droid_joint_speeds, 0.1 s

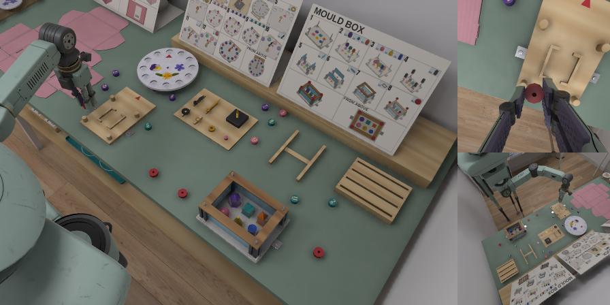R joints -84 100 86 76 82 96 -1, 646 432 99, 0 1 -100, 15 -99 -1, 25. Torso joints 618. Base. Camera 133 -368 987, 51 28 -81, 48 -88 0

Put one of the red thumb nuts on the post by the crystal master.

[-0.06, 0.07, -0.06, 0.68, -0.15, -0.03, -1.03, 1.00, 0.000, 0.000, 0.000, 0.00]
